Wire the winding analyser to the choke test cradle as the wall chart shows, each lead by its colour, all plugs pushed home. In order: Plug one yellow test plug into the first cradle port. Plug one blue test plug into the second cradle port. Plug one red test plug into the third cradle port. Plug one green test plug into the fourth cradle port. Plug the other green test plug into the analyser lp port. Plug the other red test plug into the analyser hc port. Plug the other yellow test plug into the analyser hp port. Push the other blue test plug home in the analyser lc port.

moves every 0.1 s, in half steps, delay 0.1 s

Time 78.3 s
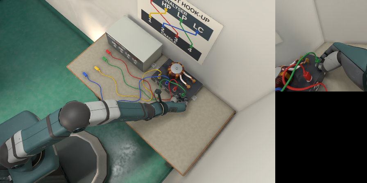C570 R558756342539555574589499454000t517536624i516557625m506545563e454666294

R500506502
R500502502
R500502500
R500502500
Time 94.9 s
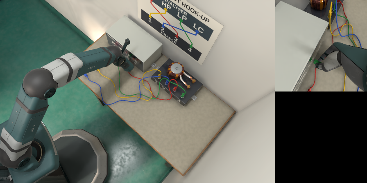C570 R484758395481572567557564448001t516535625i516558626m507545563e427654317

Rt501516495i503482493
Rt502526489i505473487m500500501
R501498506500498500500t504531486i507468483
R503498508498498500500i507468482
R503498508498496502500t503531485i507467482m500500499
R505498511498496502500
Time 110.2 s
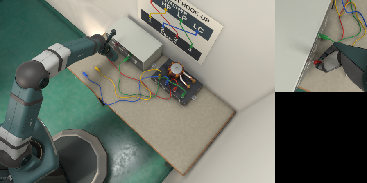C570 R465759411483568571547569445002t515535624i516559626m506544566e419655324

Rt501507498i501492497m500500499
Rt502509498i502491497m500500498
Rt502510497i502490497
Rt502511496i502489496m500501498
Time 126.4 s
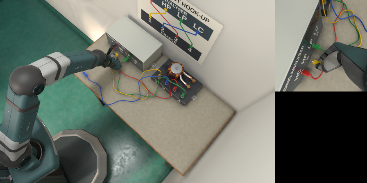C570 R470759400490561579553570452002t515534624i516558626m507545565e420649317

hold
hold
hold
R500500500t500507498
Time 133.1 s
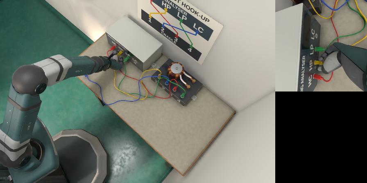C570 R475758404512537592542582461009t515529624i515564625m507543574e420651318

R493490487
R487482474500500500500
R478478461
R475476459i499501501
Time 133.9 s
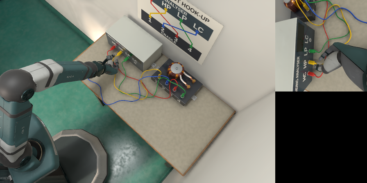C570 R470752394513537592542582461008t515530624i515564625m507543574e416643311

R500500500
hold
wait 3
R489492493497488492500t500497500i500503500
R479486488492476483500
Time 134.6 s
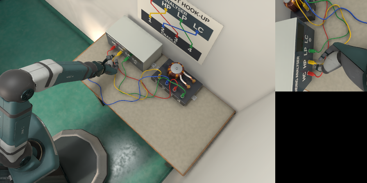C570 R468751393509538592547580462010t515529624i515565625m507543574e415642310

R474482485488470481500
R474484485488470481500
R472486485488470479500
R472486485488470479500
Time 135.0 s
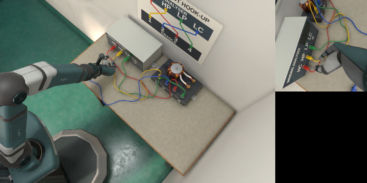C570 R462749389495546589566568469013t515527624i515566625m507543574e412639306

R472488485488470479500
R473488487488470479500
R471490487488468479500
R472492485488470479500
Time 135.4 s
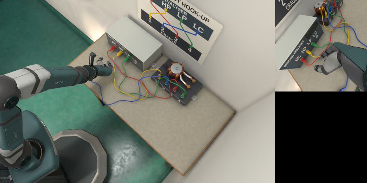C570 R457747386485554583580556479013t515527624i515566625m507543574e409636302

R471494487488470479500
R471494487488470479500
R471496487488470479500
R471498487488470479500
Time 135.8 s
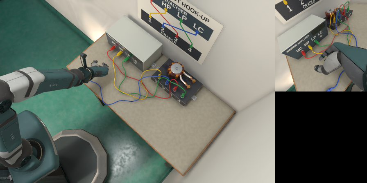C570 R450746382476565572592539496013t515527624i515566625m507543574e406634298

R469502488488468479500
R469502488488468479500
R469506486488470479500
R471508487488470479500
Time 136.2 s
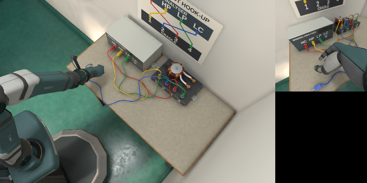C570 R444747379472575561596524515013t515527624i515566625m507543574e403632296

R471510489488470479500
R471514489490470479500
R469516488490470479500
R469518488490470479500
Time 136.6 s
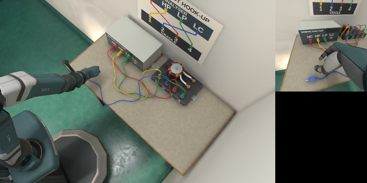C570 R438750376473583548593510535013t515527624i515566625m507543574e402632296

R471520489490470479500
R471520489490470479500
R473518491490474481500
R477514491492478485500
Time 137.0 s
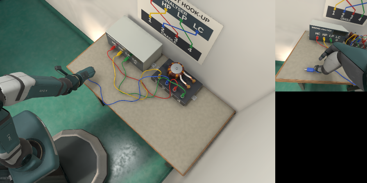C570 R433755373477590537585500553013t515527624i515566625m507543574e401632297

R483510494495482487500
R486508496497486490500
hold
R496502500
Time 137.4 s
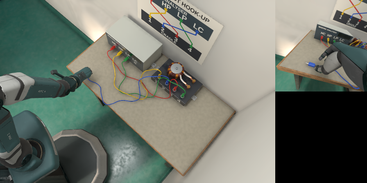C570 R431756372480592533580496559013t515527624i515566625m507543574e401632298

hold
hold
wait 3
R501514510498496498500
R500530520496494498500
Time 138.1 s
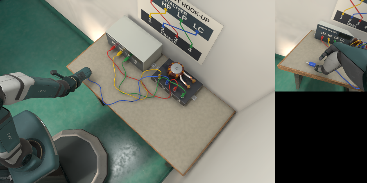C570 R430758373480592532579496561013t515527624i515566625m507543574e402633299

R499538522496494498500
R498536516498494498500
R495530509
R495524507500498500500
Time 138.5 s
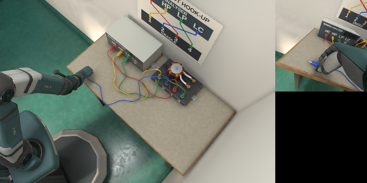C570 R430765376480593530577496563013t515527624i515566625m507543574e405638308

R497512506
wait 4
Rt500500501
hold
R500504500
hold
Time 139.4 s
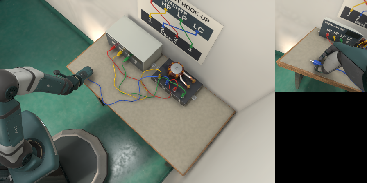C570 R429766377479593530577496564012t515528625i515566625m507543574e405638309

Rt501499500
Rt501506500i500496500
R500502500500500500500
Ri500495500
Rt500506499i500495500
Rt500506499i500495500
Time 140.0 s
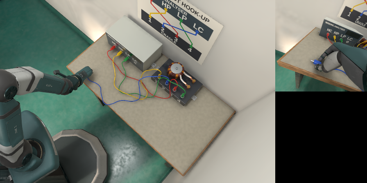C570 R429766377479593530577497564005t515532625i516562625m507543574e405638309

R502500500t500506500i501495500
Rt500502499i501497499
Rt500506498i501493498m500500498
Rt500511496i501490496m500500497
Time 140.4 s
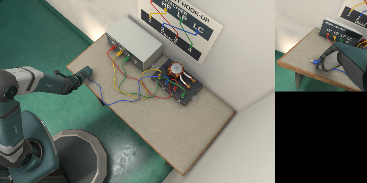C570 R429766377479593530577497564002t516534625i516559626m507543574e405638309

Rt500507498i501494498m500500497
Rt500505498i501496498m500500497
Rm500500497
R502496500m500500497
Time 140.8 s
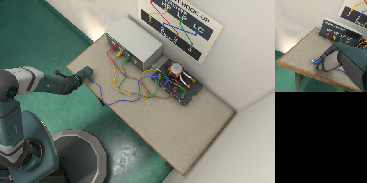C570 R429766377479593530577496564001t515535624i516559625m507543570e405638309

R504478500500504504500m500500497
R510456499499510508500
R520438498498518514500
R532434502500526520500m500501499
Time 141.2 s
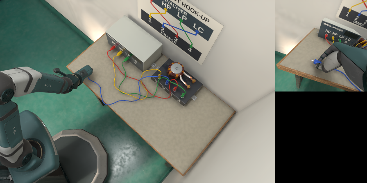C570 R431760377477592531580500560001t515535624i516559625m507543567e403634302

R542448503499530522500
R548466502498530520500
R552482502498532520500
R554492502500532520500
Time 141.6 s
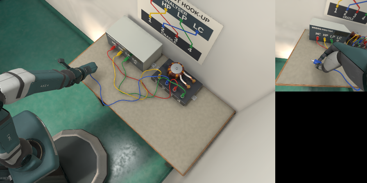C570 R440750378470588537591515538002t515535624i516559625m507544566e403632297

R558496501500532518500
R558498501500532518500
R558498501500532518500
R558498501498532518500
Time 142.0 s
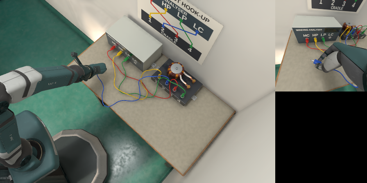C570 R452749379468584544595528516002t515535624i516559625m507544566e407634299

R559500499498532518500t501505499m500500499
R561498499500534516500t501506499i500494499
R560498501500534516500t501507498i501493498m500500498
R558498501500534516500t501509498i501491498
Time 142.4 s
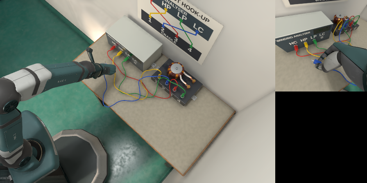C570 R462748380468580551592539495002t516535624i516559625m507544565e412637301

R558498501500532516500t501510497i502490497m500500498
R558498501500534516500t501511496i502489496
R558500501498534516500
R558502501498534516500t501511496
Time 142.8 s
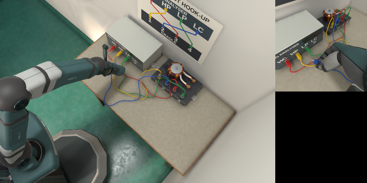C570 R476748381472576558581551471001t516535624i516558625m507545563e418640304

R558508503498532514500
R552516502498532514500
R544528503499528512500
R534536504499524510500
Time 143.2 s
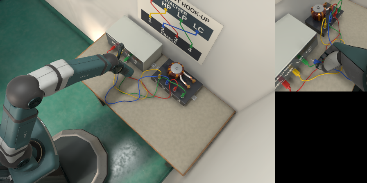C570 R487751382478574563566559454001t516535624i516558625m507545563e425646308

R524538503499518508500
R516534502499512506500
R510520501500506502500t501509497i501491497
Rt501505499i501495499
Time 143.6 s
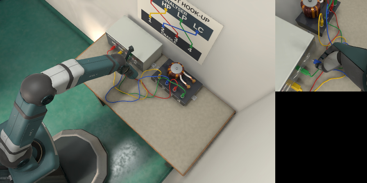C570 R491758382481574565559561447001t516535624i516558625m507545563e429651311

R500500498t501504499i501496499
Rm499500501
Rm499500502
Rt500505499
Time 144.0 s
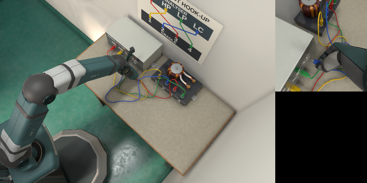C570 R491758382481574565559561447002t516535624i516559625m506544564e429651311

hold
hold
hold
R504500504
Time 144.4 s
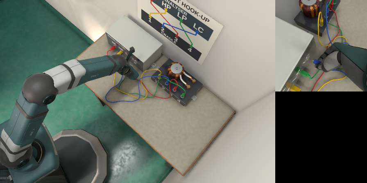C570 R491758382481574565559561447002t516535624i516559625m506544565e429651311

R507502509500502500500
R507502509
R507502509
R507500507
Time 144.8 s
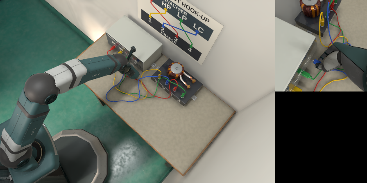C570 R492758384482574565558562447002t516535624i516559625m506544565e430653312

R507500507
hold
hold
Rt501506498i500493498
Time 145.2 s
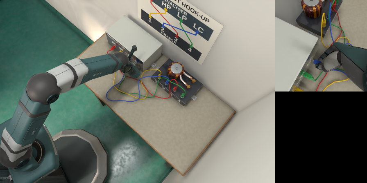C570 R493758385482574565558562447002t516535624i516559625m506544565e431653313

Rt502507498i501492498m500500499
Rt502508497i501491497
Rt502507498i501492497m500500498
Rt501508498i501491497
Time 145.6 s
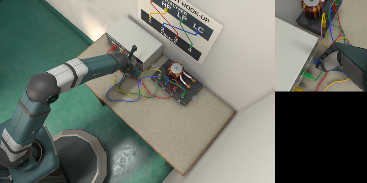C570 R493758385482574565558562447001t516535624i516559625m506544564e431653313

Rt501510497i501491497
Rt502514495i502487495
Rt503523490i504477490m500500501
R502500502t503522492i504478491
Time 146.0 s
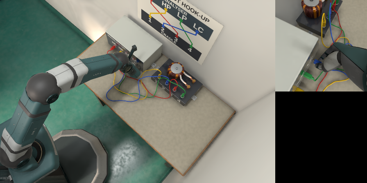C570 R493758385482574565558562447000t516536624i516558625m506544563e431653313

R503498506t503523490i504476489m500501500
R505496513500498500500t503525489i503473487
R504496515t504528487i505470485
R506496515
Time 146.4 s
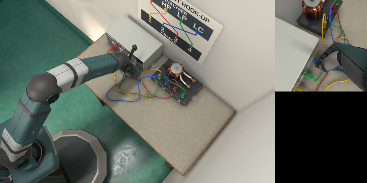C570 R494758386481574565558561447000t516537624i516559625m506545563e431654313

R506496515
R508496517
R510496519
R510496521
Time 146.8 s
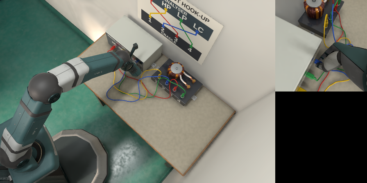C570 R494758387481574564558562447000t513538623i516559625m506545563e432655314

R510494521502498498500t506527487
R510494521
R508496521
hold
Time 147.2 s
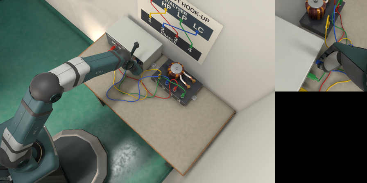C570 R495757388480574564558562447000t509539622i515561626m506545563e432656315

R504498515
R503500510
R501502506
R500502502502500498500
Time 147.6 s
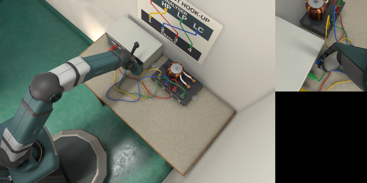C570 R495757388481574564558562447000t509540622i515561626m506545563e432656314

hold
hold
hold
Rt504514495i503483494
Rt500501500i500499500
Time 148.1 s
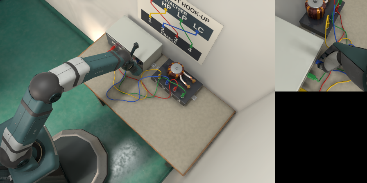C570 R495758388481574565558562447000t510539622i515561626m506545563e432655314

Rt500498500i500502500
Rt501496500i500504500
Rt502493500i500505499m500500502
Rt504492501m500498506
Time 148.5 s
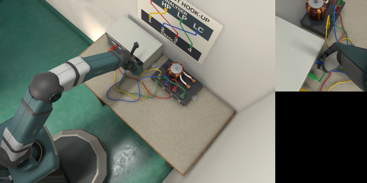C570 R495758388481574565559561447004t510536623i515564626m506545563e432656314

Ri500501499m500499504
Rt503497501i500499500m500498505
R501494494m500498504
R500484484500502500500m500499504
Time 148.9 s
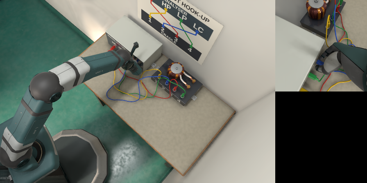C570 R495757388481574565559561447011t514529624i515566625m506542570e432655314

R497474473
R490468469500502500500m500501502
R485468470500502500500
R485474474t501500500m500501502
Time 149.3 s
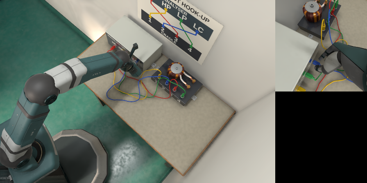C570 R494752383482574565558561447011t514529624i515566625m506543572e429649309

R490482481
R495492491
hold
hold
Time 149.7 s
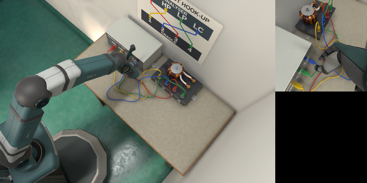C570 R492749380483574565558561446011t515529624i515566625m506543574e427647307

hold
hold
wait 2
R502506496506508497500t500502500i500497499
R502514496511514493500t501508499i501491498m500500498
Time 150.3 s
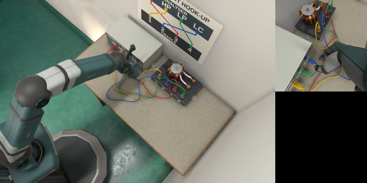C570 R492750380486572568557562446009t515530624i516564625m506543574e427647307

R502524498515516492500t500503499i500496499m500501500
R504530504517516490500t501508498i501492498m500500498
R503532512513510493500t499496501i499504501m500500502
R500528520506504497500
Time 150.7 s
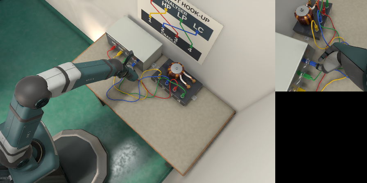C570 R493756382495565576556565448003t516533623i516560624m506543573e427647308

R499524526504498498500
R499520522
R499512512500498500500t500499500
hold
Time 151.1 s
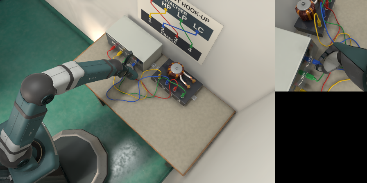C570 R493759386495565576557565449009t515530624i515563625m506544575e429651311

hold
R500500500
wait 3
Rt500505500i500496500
hold
hold
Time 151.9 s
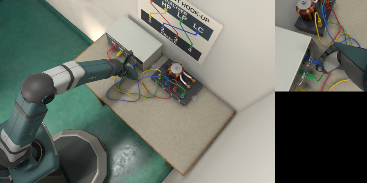C570 R493759386495565576557565449004t515533624i515561625m506544575e429651311

Rt500504500i500496500
Rt500499500
Rt501505498i501495498m500500499
Rt502517494i503484494m500500497
